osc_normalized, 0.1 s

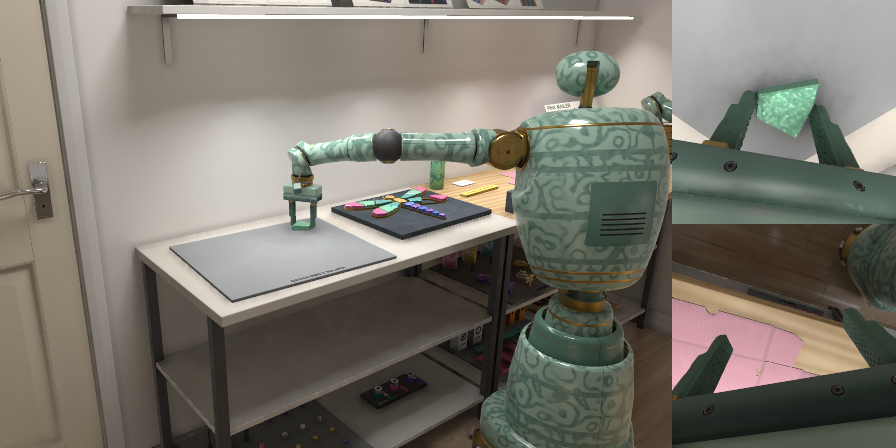R 399 -401 152, 0 0 -100, -87 49 0, 110. L 306 779 30, 0 0 -100, 46 89 0, 55. Base. Camera -1482 906 638, 94 -12 -32, -13 -99 0

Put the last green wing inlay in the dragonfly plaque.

[0.000, 0.000, 0.000, 0.000, 0.000, 0.000, -1.00, -0.004, 0.002, 0.000, 0.000, 0.000, 0.000, 0.13, 0.000, 0.000, 0.000]
